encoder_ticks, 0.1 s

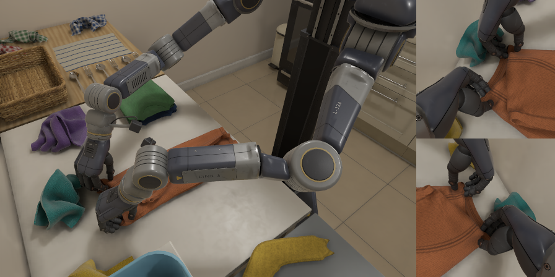R joints 15 59 -60 52 52 -58 -7, 656 -68 797, -4 -3 -100, 83 56 -5, 16, tips 14 31 125, 21 62 125, 4 62 125, -13 63 121, -28 64 109. L joints 16 64 -71 52 60 -54 -2, 657 59 797, -4 2 -100, -83 55 5, 15, tips 15 -31 125, 21 -61 126, 4 -61 126, -13 -61 122, -28 -64 109. Torso joints 529. Base. Camera 673 458 1415, -40 -58 -71, -82 57 0
2218,2725,1370,2644,2636,1386,1971,16,14,31,125,21,62,125,4,62,125,-13,63,121,-28,64,109,2233,2776,1244,2638,2728,1438,2020,15,15,-31,125,21,-61,126,4,-61,126,-13,-61,122,-28,-64,109,529,0,0,2048

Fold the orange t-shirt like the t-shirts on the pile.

2226,2714,1369,2657,2632,1395,1971,7,15,36,125,21,57,125,4,57,125,-13,58,121,-28,59,109,2242,2767,1240,2652,2721,1444,2025,5,15,-36,125,21,-55,126,4,-55,126,-13,-55,122,-28,-59,109,528,0,0,2048
